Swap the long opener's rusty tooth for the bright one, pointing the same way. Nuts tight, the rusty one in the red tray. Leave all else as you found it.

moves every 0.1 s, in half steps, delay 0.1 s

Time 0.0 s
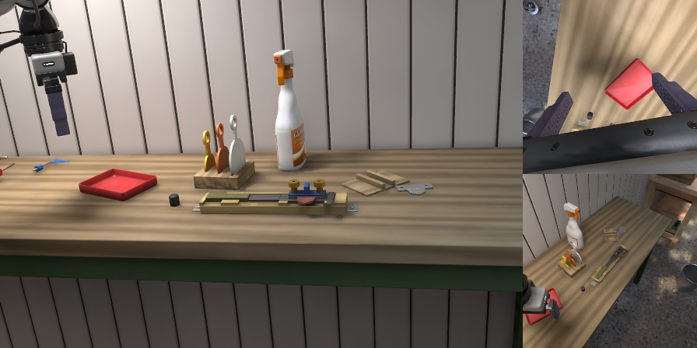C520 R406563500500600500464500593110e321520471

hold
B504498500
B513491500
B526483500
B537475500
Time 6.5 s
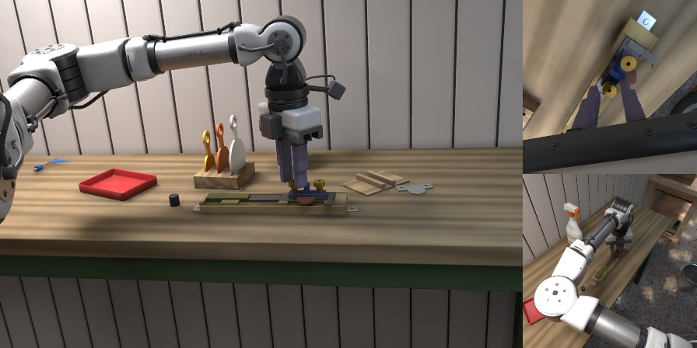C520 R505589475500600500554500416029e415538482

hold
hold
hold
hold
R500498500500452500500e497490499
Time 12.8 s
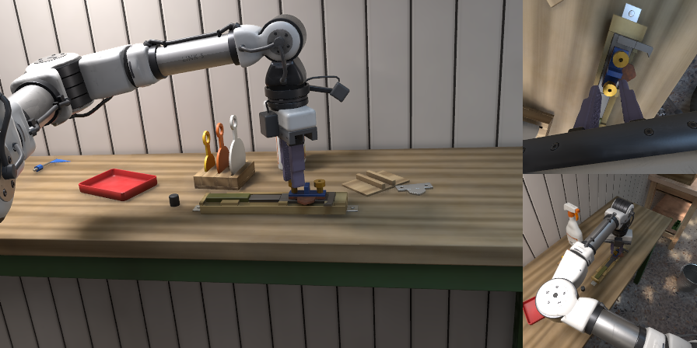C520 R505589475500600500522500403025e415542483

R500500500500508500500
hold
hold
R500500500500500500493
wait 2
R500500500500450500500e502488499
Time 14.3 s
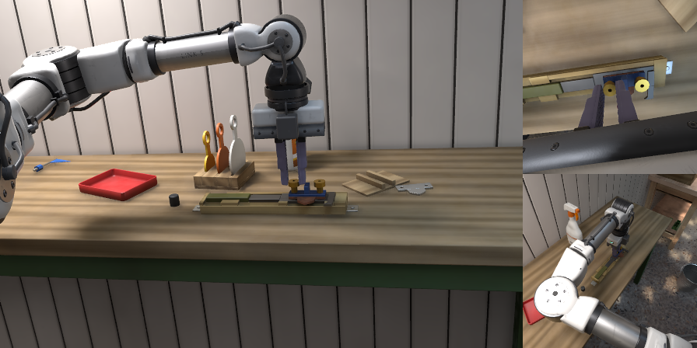C520 R505589475500600500600500497017e415538482

R500500500500382500500
R500500500500382500500e499484498
R500500500500382500500
R500500500500382500500e501482497
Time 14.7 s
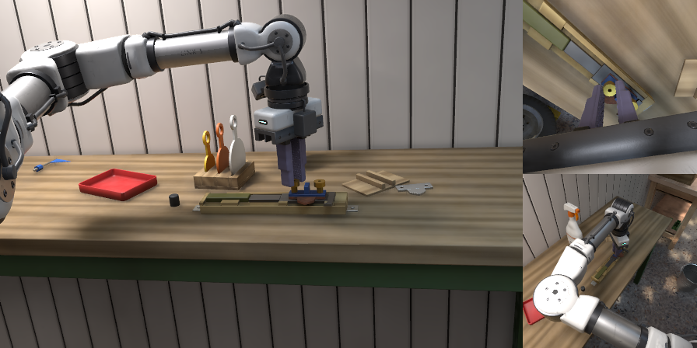C520 R505589475500600500565500576017e415536482

R500500500500382500500
R500500500500384500500e503480497
R500500500500384500500
R500500500500382500500e500476496
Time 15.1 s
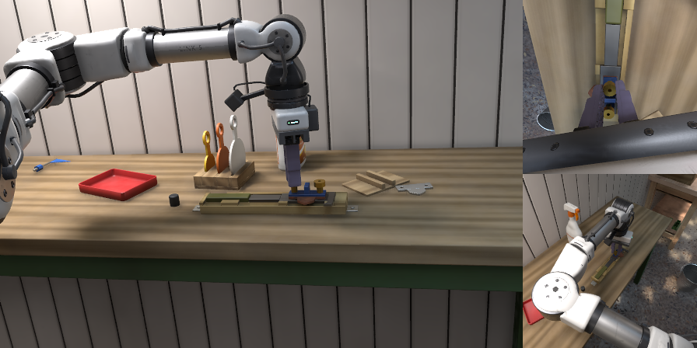C520 R505589475500600500483500599017e414532482

R500500500500382500500
R500500500500382500500
R500500500500382500500e500478496
R500500500500382500500
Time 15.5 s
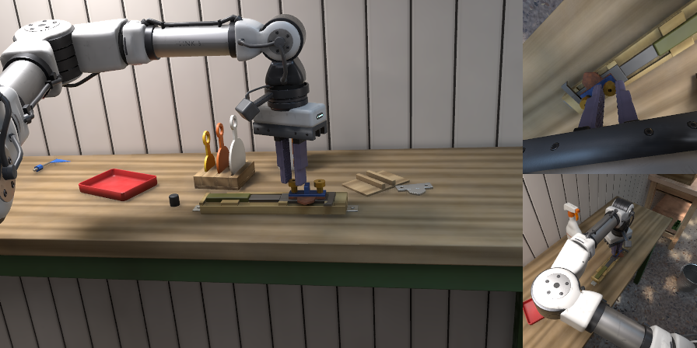C520 R505589475500600500413500549017e414528481

R500500500500384500500e501474493
R500500500500384500500
R500500500500382500500e503472492
R500500500500382500500
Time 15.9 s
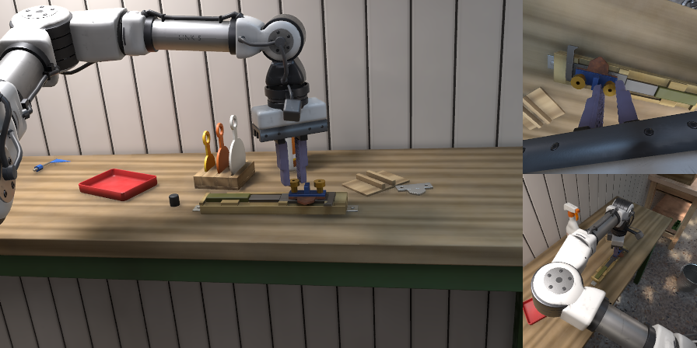C520 R505589475500600500407500464017e415523479

R500500500500390500510e505472491
R500500500500432500509
R500500500502476499500
hold
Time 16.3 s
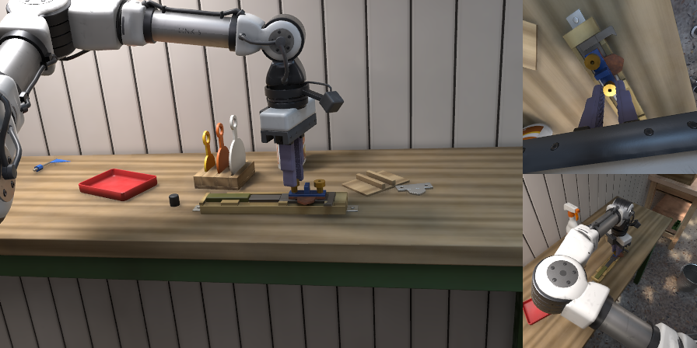C520 R505589475500600500455500411017e415517478

R500498500500500500500
hold
hold
hold
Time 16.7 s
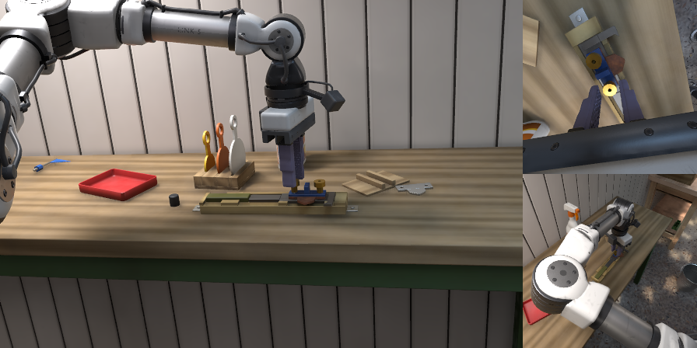C520 R505588475500600500456500410026e415517478

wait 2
R500502500500548500500
R500502500500598500500e497526508
R500500500500616500500
R500500500501616502500e499524507
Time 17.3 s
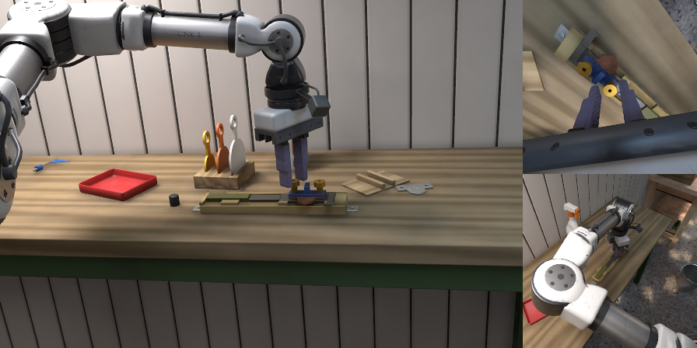C520 R505589475500600500421500439026e415520479

R500500500501616502500
R500500500500618500500e501522506
R500500500500618500500
R498500501501616502500e500520504
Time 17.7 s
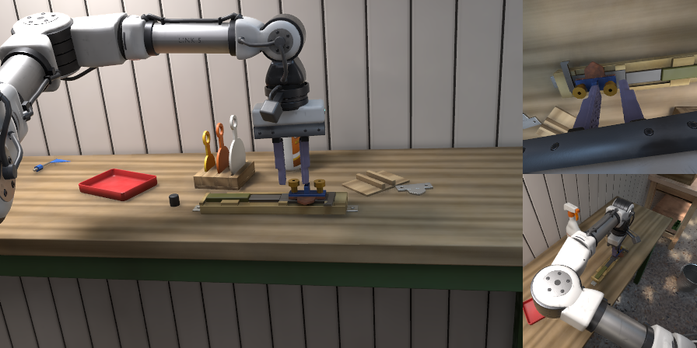C520 R505588475500600500403500522026e414526480

R500502500500616500500
R500500500500618500500e502518504
R500500500500618500500
R502500499501616502500e503516503
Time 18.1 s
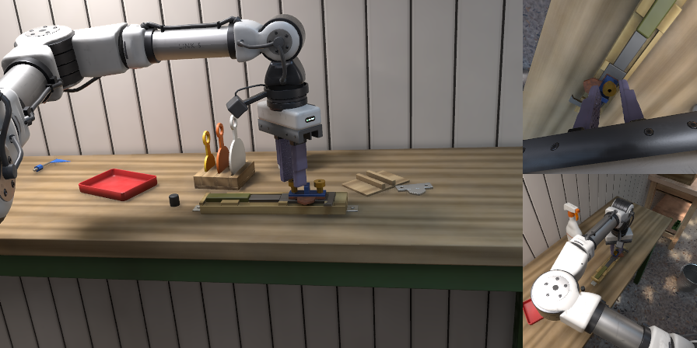C520 R505589475500600500455500589026e414530481

R500502500501616502500
R500500500500616500500e501512502
R500500500500616500500
R500500500500618500500e501514502
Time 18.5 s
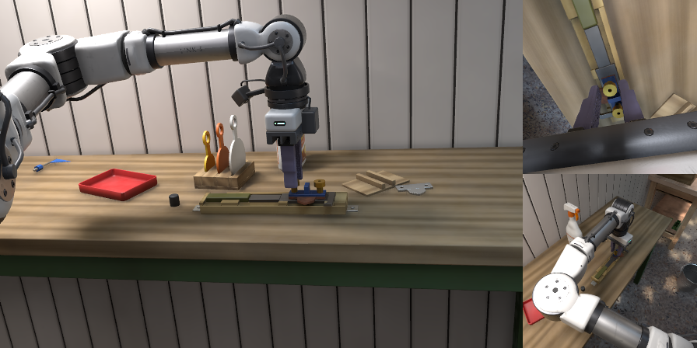C520 R505589475500600500540500592026e415534482

R500500500500618500500
R498500501500616500500e503512501
R500500500500616500500
R500500500500618500500e503510501
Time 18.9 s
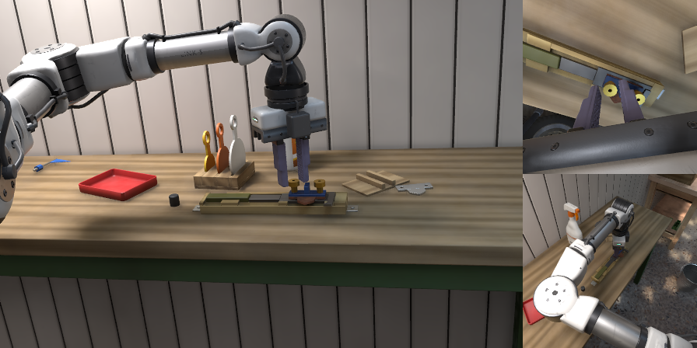C520 R505589475500600500596500528026e415537482

R500500500500618500500
R500500500500616500500e504506500
R500502500500616500500
R500500500500616500500e498508501
